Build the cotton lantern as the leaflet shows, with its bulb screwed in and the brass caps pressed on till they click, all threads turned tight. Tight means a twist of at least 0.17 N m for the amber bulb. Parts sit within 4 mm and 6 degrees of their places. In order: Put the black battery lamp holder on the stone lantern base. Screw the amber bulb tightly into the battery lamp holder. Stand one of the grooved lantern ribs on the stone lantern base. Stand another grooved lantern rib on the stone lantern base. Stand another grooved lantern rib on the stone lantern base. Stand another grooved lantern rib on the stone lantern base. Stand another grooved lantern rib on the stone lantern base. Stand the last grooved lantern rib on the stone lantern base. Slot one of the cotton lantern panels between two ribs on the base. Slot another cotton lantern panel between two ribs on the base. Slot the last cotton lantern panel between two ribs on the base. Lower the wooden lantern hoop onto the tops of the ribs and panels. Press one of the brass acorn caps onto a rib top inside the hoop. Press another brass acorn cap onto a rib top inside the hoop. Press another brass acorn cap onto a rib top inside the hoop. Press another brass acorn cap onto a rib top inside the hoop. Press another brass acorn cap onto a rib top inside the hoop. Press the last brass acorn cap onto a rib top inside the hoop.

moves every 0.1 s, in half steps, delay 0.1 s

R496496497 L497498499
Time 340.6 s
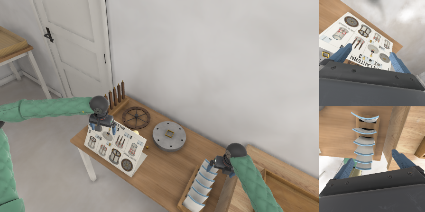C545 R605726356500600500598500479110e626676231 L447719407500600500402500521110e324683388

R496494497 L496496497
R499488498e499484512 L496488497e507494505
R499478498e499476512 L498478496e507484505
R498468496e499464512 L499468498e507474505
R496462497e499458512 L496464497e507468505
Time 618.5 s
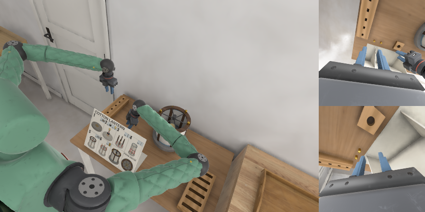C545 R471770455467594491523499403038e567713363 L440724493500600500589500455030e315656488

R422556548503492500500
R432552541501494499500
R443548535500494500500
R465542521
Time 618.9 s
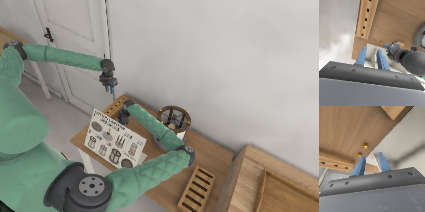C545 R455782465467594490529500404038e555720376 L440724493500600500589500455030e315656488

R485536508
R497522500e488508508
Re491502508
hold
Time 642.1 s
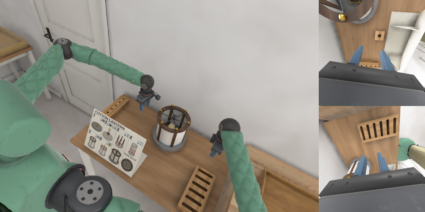C545 R594705374500600500449500414032e586664248 L502723461500600500433500426050e380646491

hold
hold
hold
hold
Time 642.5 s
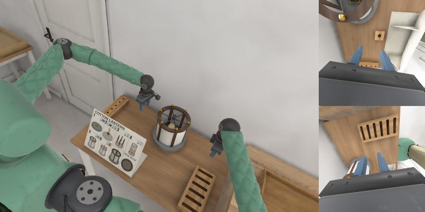C545 R594705374500600500449500414032e586664248 L502723461500600500433500426050e380646491

hold
hold
hold
hold
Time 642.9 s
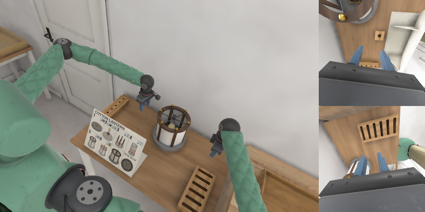C545 R594705374500600500449500414032e586664248 L502723461500600500433500426050e380646491

done
